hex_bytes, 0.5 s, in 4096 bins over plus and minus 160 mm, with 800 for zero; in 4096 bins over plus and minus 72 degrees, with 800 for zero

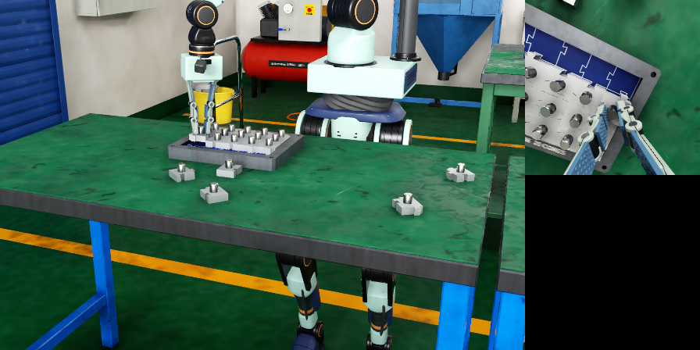R -160 413 1566, -4 100 -1, -95 -4 -32, 17. Base. Camera 480, 0 33 94, 100 0 0

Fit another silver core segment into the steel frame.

7F880E8918338037FFFFF800800800
